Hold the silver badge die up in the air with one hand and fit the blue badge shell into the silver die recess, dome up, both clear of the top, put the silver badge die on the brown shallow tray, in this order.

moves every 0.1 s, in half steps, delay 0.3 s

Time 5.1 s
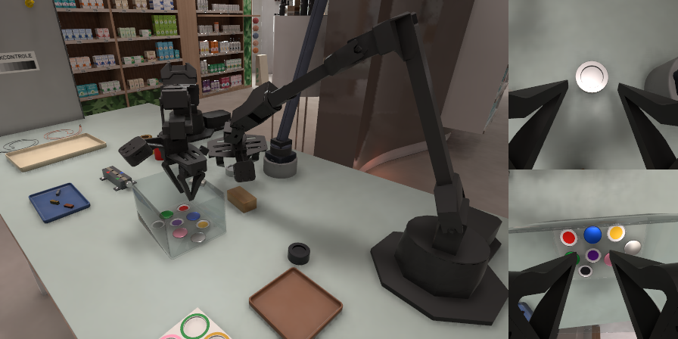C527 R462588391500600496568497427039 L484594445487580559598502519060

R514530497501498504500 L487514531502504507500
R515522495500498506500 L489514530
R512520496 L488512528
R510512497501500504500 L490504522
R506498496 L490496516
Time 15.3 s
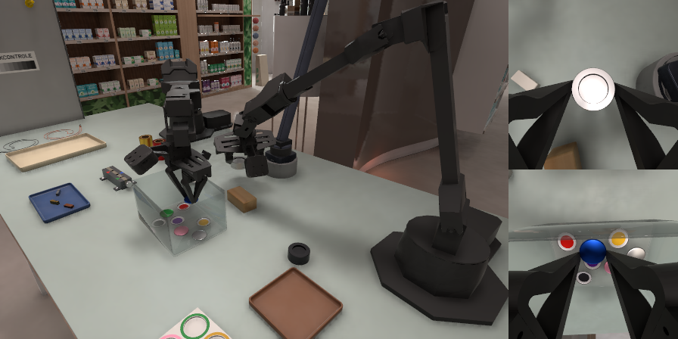C527 R463590393500600499572499431031 L489589438478581555595504532048

R563398519461422490500 L551436370509456512500
R571414521462416493500 L550442380509458512500
R577420521460416494500 L542450402507466511500
R579422522457416495500 L533460427505476508500
R579424522455418496500 L519468454504486508500
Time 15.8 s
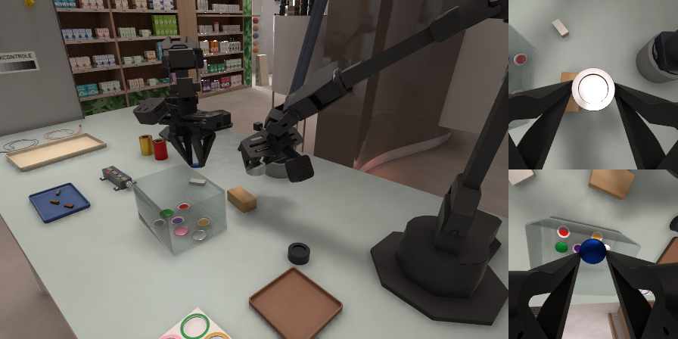C527 R470571395509598483590485458031 L500581412463580546581504559048

R577426523453418496500
R577426523449420499500
R577428521447422500500
R578430520446424502500
R579434518446426502500
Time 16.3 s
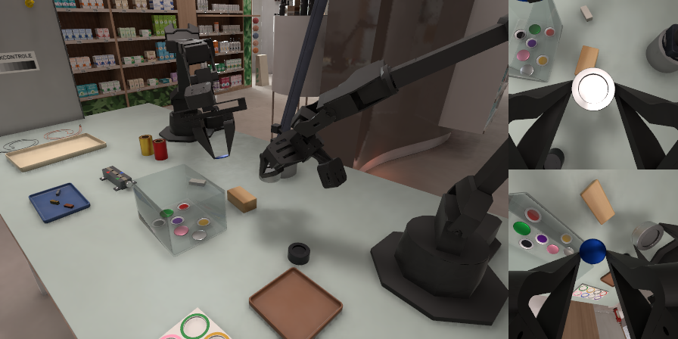C527 R484567398524593473596480518031 L507577399454579541570504571048

R578454507450434503500
R578472496457446502500
R566480488468466499500
R553490483482482498500
R535498485
